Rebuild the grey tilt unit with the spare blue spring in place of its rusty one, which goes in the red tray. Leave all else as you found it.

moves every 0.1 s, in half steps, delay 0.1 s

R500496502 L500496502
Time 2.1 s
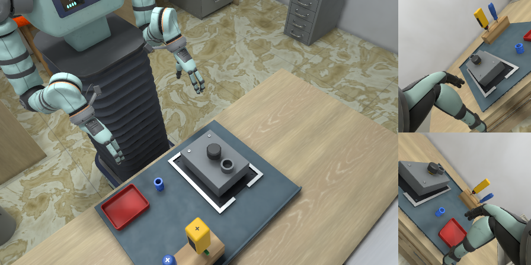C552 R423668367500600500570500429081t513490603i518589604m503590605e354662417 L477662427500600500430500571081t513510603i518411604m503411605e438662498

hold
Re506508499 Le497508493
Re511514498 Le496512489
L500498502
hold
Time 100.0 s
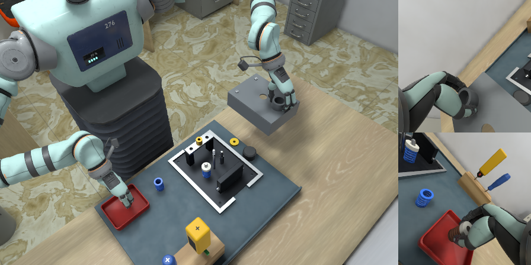C552 R430699344500600500567500426020t513522604i518555605m503556605e343645337 L545661400499600502433497575032t512483604i517439605m503438605e530605491

R500514502t500499500i500501500m500501500
R498506502t500499500i500502500m500502500
Rt500499500i500502500m500502500
Rt500498500i500502500m500503500
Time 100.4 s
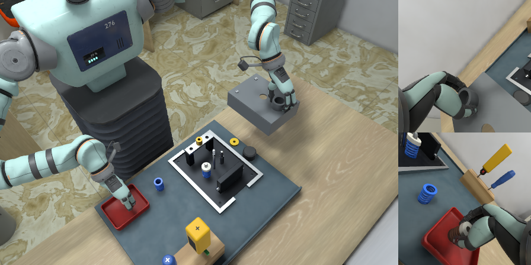C552 R430703344500600500567500426024t513520604i518557605m503557605e343647338 L545661400499600502433497575032t512483604i517439605m503438605e530605491

Rt500495500i500506500m500506500
Rt500492500i500508500m500508500
Rt500494500
hold
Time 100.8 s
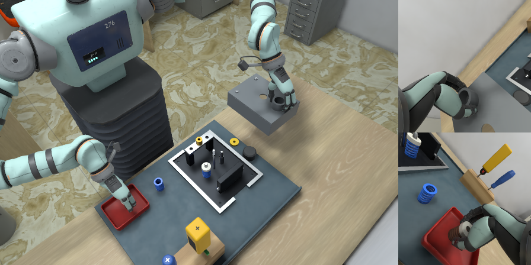C552 R430703344500600500567500426034t513516604i518562605m503563605e343647338 L545661400499600502433497575032t512483604i517439605m503438605e530605491

Ri499502500
R498488502t500507500i499494500m500493500
R498474500t500506500i500489500m500489500
R500472500i500495500m500495500
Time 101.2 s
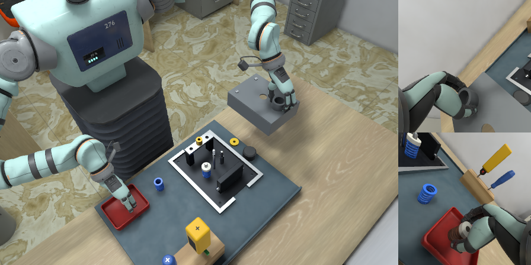C552 R430702344500600500567500426038t513514604i518565605m503565605e343647338 L545661400499600502433497575032t512483604i517439605m503438605e530605491

R500484500t500504500i500494500m500495500
Rt500504500
R498496502i500497500
Rt500501499
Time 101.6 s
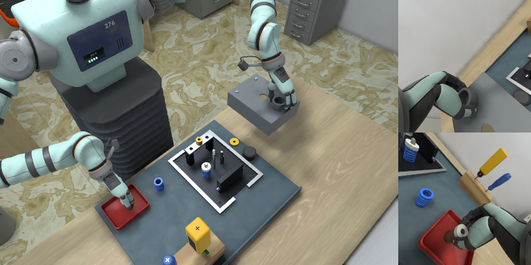C552 R430699344500600500567500426025t513519605i518557606m503557606e343645337 L545661400499600502433497575032t512483604i517439605m503438605e530605491

Rt500505499i500496499m501498499
Rt501510498i500494498m501497498
hold
Rt501511498i499494498m500496499
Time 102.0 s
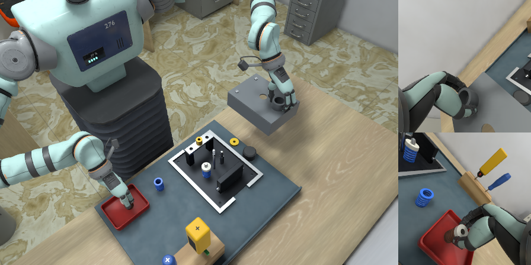C552 R430699344500600500567500426023t513520604i518555605m504556605e343645337 L545661400499600502433497575032t512483604i517439605m503438605e530605491

R500486502i499493498
R503464505e511482488
R517458514e530488486
R539470527
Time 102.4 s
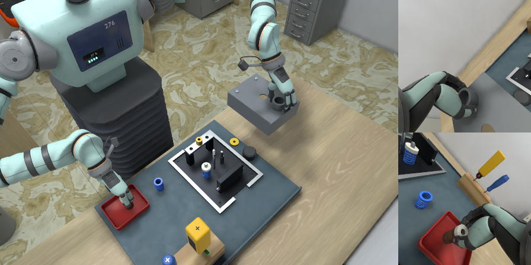C552 R430695345500600500567500426022t513521604i518555605m503556605e344643336 L545661400499600502433497575032t512483604i517439605m503438605e530605491

R553484538
R556492543500502500500
R555496541
R553498540
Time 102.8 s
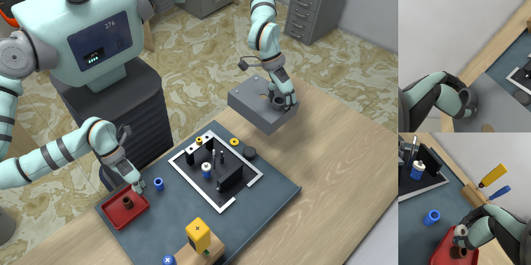C552 R441692352500600500566500425022t513521604i518555605m503556605e358649335 L545661400499600502433497575032t512483604i517439605m503438605e530605491

R544496534
R530496523
R517498514
R508498510
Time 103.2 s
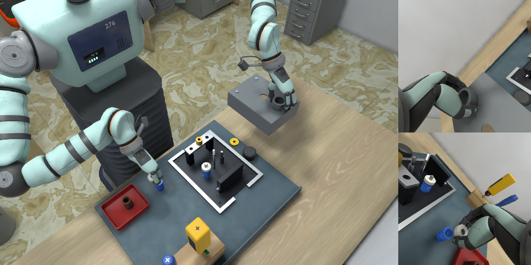C552 R451692359500600500566500425022t513521604i518555605m503556605e371654338 L545661400499600502433497575032t512483604i517439605m503438605e530605491

R503496505
hold
hold
hold
hold
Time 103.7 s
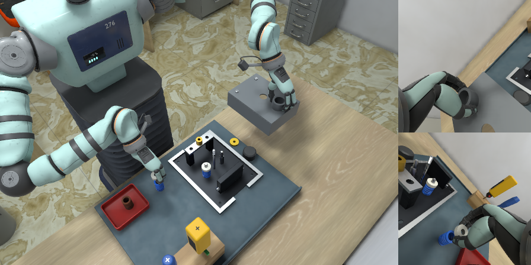C552 R453692360500600500566500425022t513521604i518555605m503556605e373655339 L545661400499600502433497575032t512483604i517439605m503438605e530605491

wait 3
R498514502500500502500
R498532502499500504500e503506505
R498530502
R498520500t501508498i500495499m500497499
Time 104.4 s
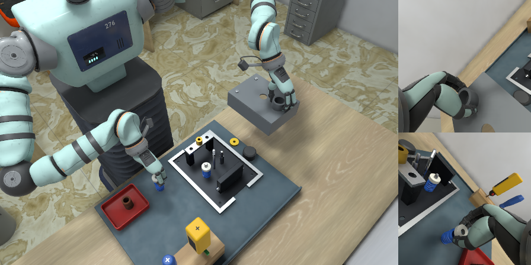C552 R453696360498600500566501425022t513521604i518555605m503556605e373656339 L545661400499600502433497575032t512483604i517439605m503438605e530605491

R498516500t500503500i500498500m500499500
R498512502t500499500i500501500m500501500
Rt500499500i500501500m500501500
Rt500498500i500502500m500502500
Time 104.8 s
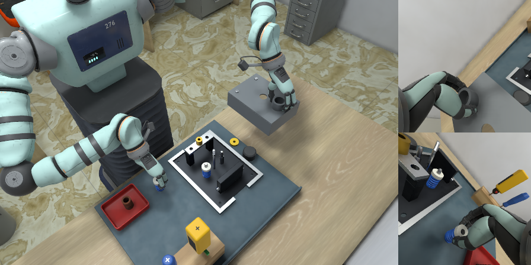C552 R453700360498600500566501425024t513519605i518556605m503557606e372657340 L545661400499600502433497575032t512483604i517439605m503438605e530605491

Rt500498500i500503500m500503500
Rt500495500i500506500m500507500
Rt500494500i500508500m500508500
hold
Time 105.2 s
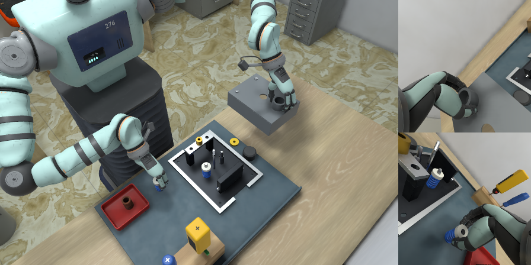C552 R453700360498600500566501425032t513516605i518560605m503562606e372657340 L545661400499600502433497575032t512483604i517439605m503438605e530605491

Ri500504500
hold
R498506500t500507500i500493500m500493500
R496520499498500498500t500510500i500489500m500488500
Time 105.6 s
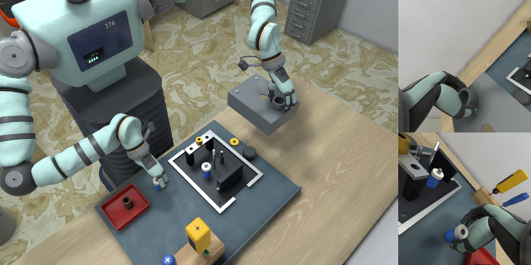C552 R453700360498600500566501425040t513513605i518565605m503566606e372657340 L545661400499600502433497575032t512483604i517439605m503438605e530605491

R496520501t500504500i500499500m500499500
R496508501500498498500t500509498i500496499m500498499
Rt500504500i500496500m500496500
Rt500503499i500496499m500496499
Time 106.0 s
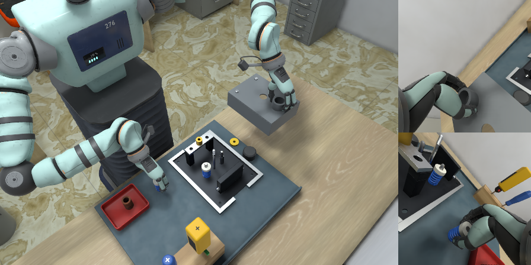C552 R452704360499600499567500425025t513522604i518559605m503560605e371658341 L545661400499600502433497575032t512483604i517439605m503438605e530605491

Rt501507499i500494499m500496499
Rt501513496i499492498m500496498
hold
Rt501514496i499491498m500495499
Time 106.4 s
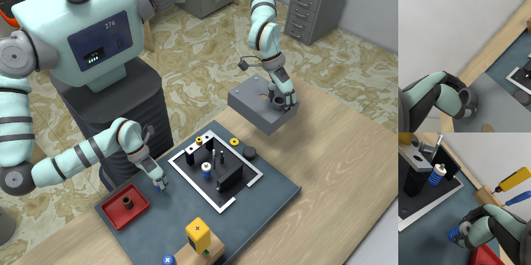C552 R452704360499600499567500426021t513523604i518556605m503557605e371658341 L545661400499600502433497575032t512483604i517439605m503438605e530605491

hold
R498486502t501514496i500490497m501494498
R500462502
R509442504
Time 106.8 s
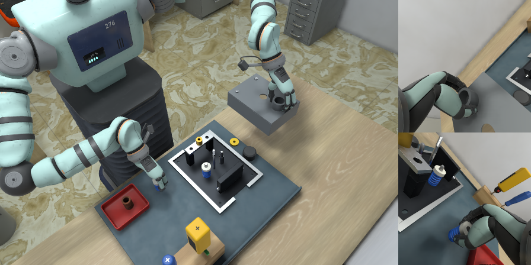C552 R452702360499600500567500426020t513523604i518556605m503557605e371658341 L545661400499600502433497575032t512483604i517439605m503438605e530605491

R524434511e542480493
R537430518e558478496
R542432522e565480502
R546436522
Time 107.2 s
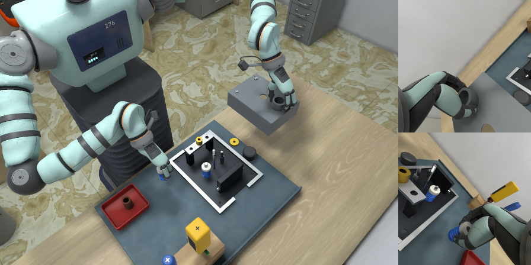C552 R459688363499600500567500426020t513523604i518555605m504557605e379654340 L545661400499600502433497575032t512483604i517439605m503438605e530605491

R548440523
R552448526
R559456529
R565468531
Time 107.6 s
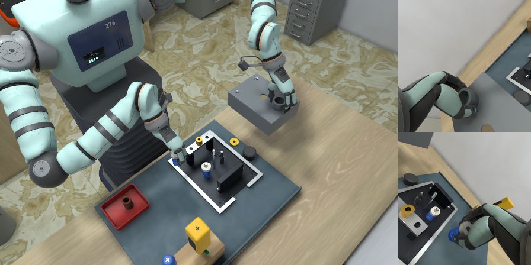C552 R471676368499600500567500426020t513523604i518555605m504557605e394650342 L545661400499600502433497575032t512483604i517439605m503438605e530605491

R567480531
R568490533
R570494534
R571496532
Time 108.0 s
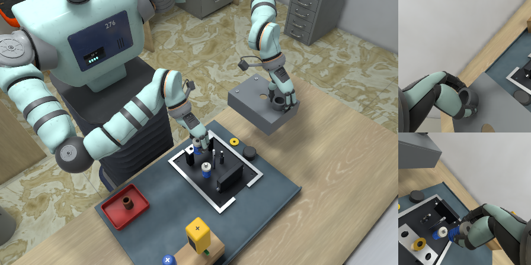C552 R487673375499600500567501425020t513523604i518555605m504557605e410645349 L545661400499600502433497575032t512483604i517439605m503438605e530605491

R569500531
R556514526
R535536518
R517544508
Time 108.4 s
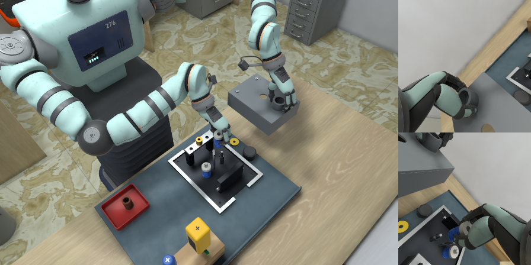C552 R502676381498600499567501425020t513523604i518555605m504557605e422642359 L545661400499600502433497575032t512483604i517439605m503438605e530605491

R502536500
R496524499
R496512501
R496504501
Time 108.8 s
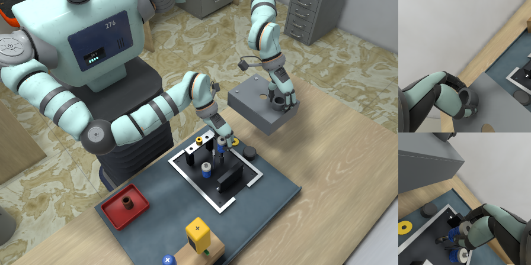C552 R503683382499600499567500426020t513523604i518555605m504557605e422645362 L545661400499600502433497575032t512483604i517439605m503438605e530605491

hold
hold
hold
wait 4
R496508501
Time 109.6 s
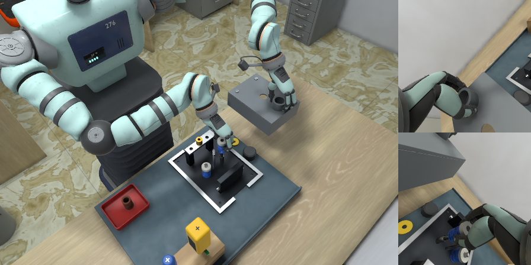C552 R503684382499600499567500426020t513523604i518555605m504557605e422646362 L545661400499600502433497575032t512483604i517439605m503438605e530605491

R496520501
R496528501498500500500
R498534502
R498536502e499508506
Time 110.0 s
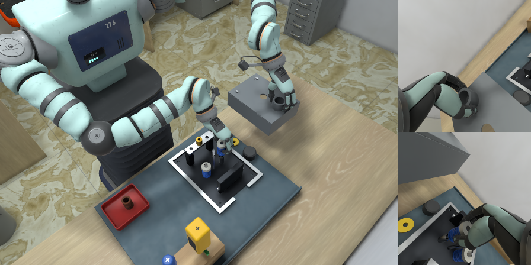C552 R503688382499600499567500426020t513523604i518555605m504557605e421647363 L545661400499600502433497575032t512483604i517439605m503438605e530605491

R496534501e499506504
R496526499
R496520499
R496518501
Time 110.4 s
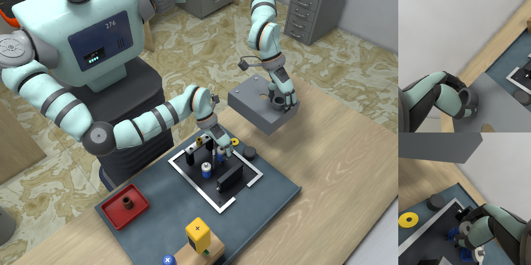C552 R503697382499600499567499426020t513523604i518555605m504557605e421650364 L545661400499600502433497575032t512483604i517439605m503438605e530605491

R496518501t501512497i499493498m500496499
R498516500t500504499i500498499m500499499
R498514500t500499500i500501500m500501500
R496508501t500499500i500501500m500501500
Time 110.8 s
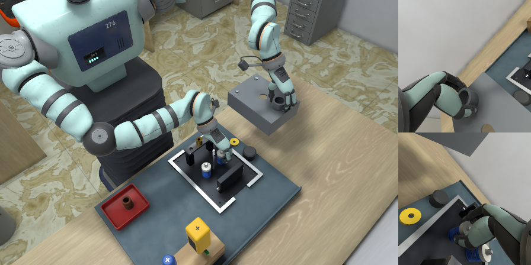C552 R503701382499600499567499426021t513523604i518556605m504557605e421651365 L545661400499600502433497575032t512483604i517439605m503438605e530605491

Rt500498500i500502500m500502500
Rt500498500i500502500m500502500
Rt500494500i500506500m500505500
Rt500492500i500508500m500507500
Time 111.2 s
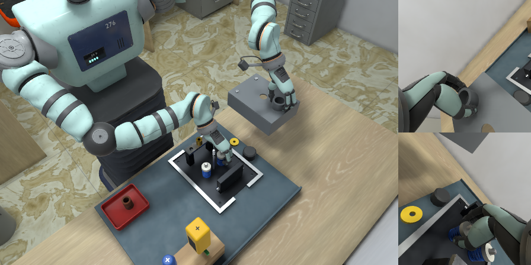C552 R503703382499600499567499426026t513520604i518558605m504559605e420652365 L545661400499600502433497575032t512483604i517439605m503438605e530605491

hold
hold
hold
R498492500
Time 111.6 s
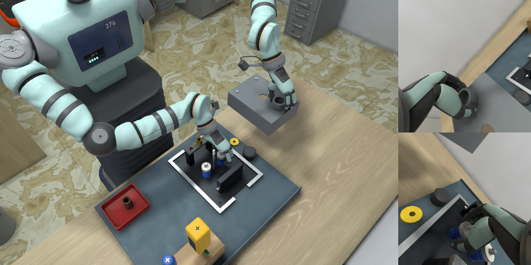C552 R503703382499600499567499426040t513513604i518566605m503566605e420652365 L545661400499600502433497575032t512483604i517439605m503438605e530605491

R498472500
R496450499502502498500
R492430500e503476484
R487416503t500501500e504472482
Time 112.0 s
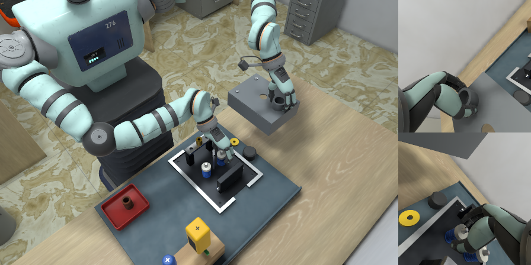C552 R503697382500600500566500425041t513513604i518566605m503566605e420651364 L545661400499600502433497575032t512483604i517439605m503438605e530605491

R467422519i500499500m500499500e497488485
R448440532e488504487
R438464530500500500500
R438484523
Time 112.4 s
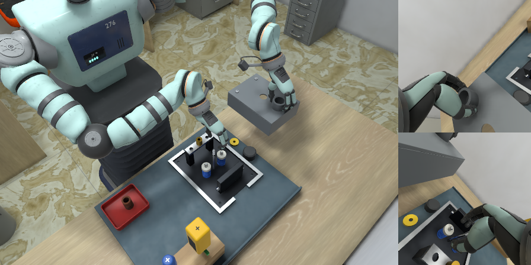C552 R496682386501600500566499425040t513513604i518566605m503566605e419648360 L545661400499600502433497575032t512483604i517439605m503438605e530605491

R448498513
R464502506
R477502501
R487500501
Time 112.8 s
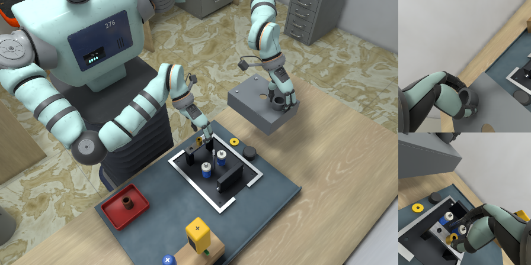C552 R486680389501600500566499425039t513514604i518565605m503565605e414652358 L545661400499600502433497575032t512483604i517439605m503438605e530605491

hold
R496498501
hold
R496496501
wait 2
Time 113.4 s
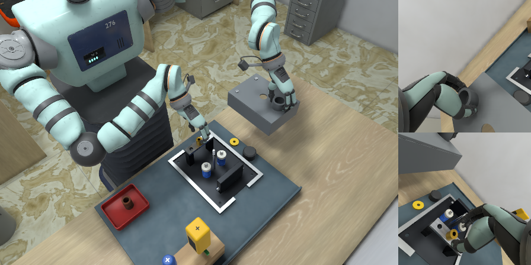C552 R485681389500600500566500425039t513514604i518565605m503565605e414653358 L545661400499600502433497575032t512483604i517439605m503438605e530605491

hold
R496514501
R496530501
R498536500500502500500
R498536500t500502500i500498500m500497500
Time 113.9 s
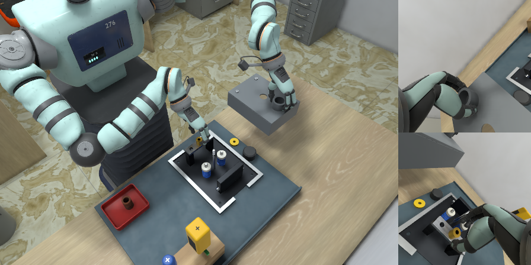C552 R485684389500600500566500425039t513514604i518565605m503565605e413654358 L545661400499600502433497575032t512483604i517439605m503438605e530605491

R496530501t500508500i500492500m500491500
R496524499t500503500i500496500m500497500
R496512499t500506500i500497500m500499500
Rt500501500i500498500m500498500
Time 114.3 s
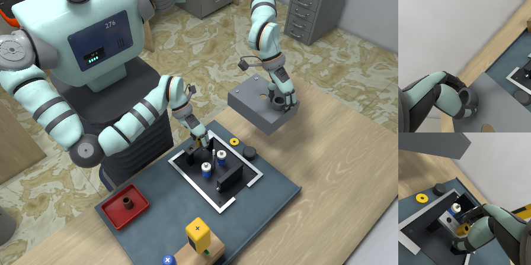C552 R485692389500600500566500424029t513518604i518560605m504559605e411656359 L545661400499600502433497575032t512483604i517439605m503438605e530605491

Rt500503500i500495500m500495500
Rt500503500
Rt500504500i500496500m500496500
Rt500501500i500499500m500499500
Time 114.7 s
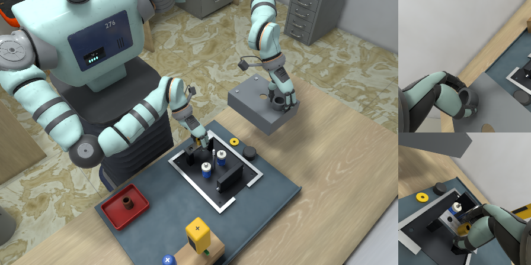C552 R484693389500600500566500424024t513520604i518557605m504557606e411657359 L545661400499600502433497575032t512483604i517439605m503438605e530605491

R498496502t501508498i499495498m500497498
Rt501514496i499491497m500495497
R498494502t501516496i499490497m500494498
R498476500i500490497
R498456500t501515496e510484494
